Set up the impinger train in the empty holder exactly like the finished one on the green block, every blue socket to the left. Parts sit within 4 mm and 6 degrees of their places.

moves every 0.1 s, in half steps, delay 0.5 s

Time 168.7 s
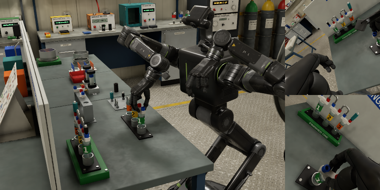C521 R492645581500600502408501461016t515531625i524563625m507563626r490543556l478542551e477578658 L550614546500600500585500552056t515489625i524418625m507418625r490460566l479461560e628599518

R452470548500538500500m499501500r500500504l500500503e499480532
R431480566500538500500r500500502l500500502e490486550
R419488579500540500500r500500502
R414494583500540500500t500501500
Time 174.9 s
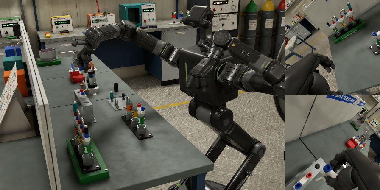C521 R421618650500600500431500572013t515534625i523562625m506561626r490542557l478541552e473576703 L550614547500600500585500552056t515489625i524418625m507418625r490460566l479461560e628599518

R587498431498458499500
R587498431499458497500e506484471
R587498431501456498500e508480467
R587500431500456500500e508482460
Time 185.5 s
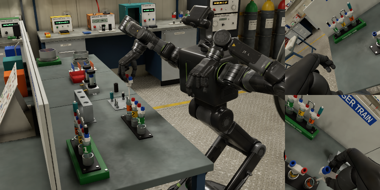C521 R477621618500600500407500464013t515532624i524559626m506560625r490543556l478542551e476571703 L550614546500600500585500552056t515489625i524418625m507418625r490460566l479461560e628599518

R499530502500510504500
R500554500
R499568502
R499576502500502500500e483524485
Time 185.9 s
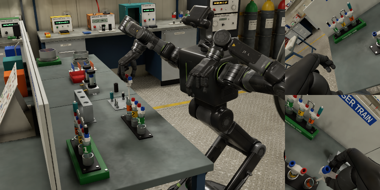C521 R476621618500600500407500464013t515532624i524559626m506560625r490543556l478542551e476571704 L550614546500600500585500552056t515489625i524418625m507418625r490460566l479461560e628599518

R499568502e487518487
R501552503
R502540501
R501528503
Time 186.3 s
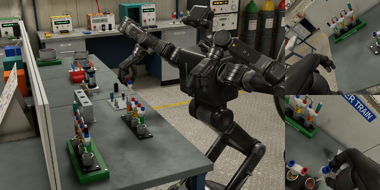C521 R476628618498600500405498468013t516532624i524559626m506560625r490543556l478542551e475572701 L550614546500600500585500552056t515489625i524418625m507418625r490460566l479461560e628599518

R499522502t503520493i497487495m499491496
R499514502
R499510502
hold
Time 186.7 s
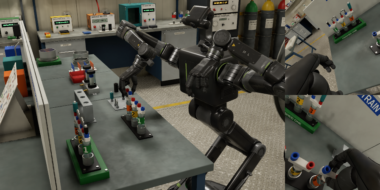C521 R476641618498600499405498469013t516532624i524559626m506560625r490543556l478542551e472576699 L550614546500600500585500552056t515489625i524418625m507418625r490460566l479461560e628600518

hold
Rt502516495i498490496m500493497
R499500502t501505499i499497499m500498499
Rt500499500i500501500m500501500
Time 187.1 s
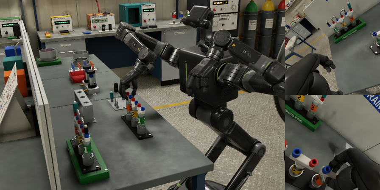C521 R476645618498600499405498469013t515532624i524559626m506560625r490543556l478542551e471578697 L550614546500600500585500552056t515489625i524418625m507418625r490460566l479461560e628599518

R499498502t500499500i500501500
R499492502t500498500i500502500m500502500
R499482502t500498500i500502500m500502500
R499468502t500495500i500507500m500506500r500499501l500499501
R498456503t500490500i500512500m500511500r500497503
R498452508t500490500i500512499m500511500r500498506l501498505
R492454516r500499504l500499503
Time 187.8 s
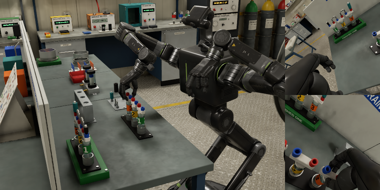C521 R476645618498600500405498469016t515530624i524561626m506562625r490543556l478542551e471579697 L550614546500600500585500552056t515489625i524418625m507418625r490460566l479461560e628600518

R482464529t500497500i500504500r500500503l501499506e512494542
R475478541r500500502e510504556
R476492539r500500502l501499504e506510551
R483502532r500500502l500500502
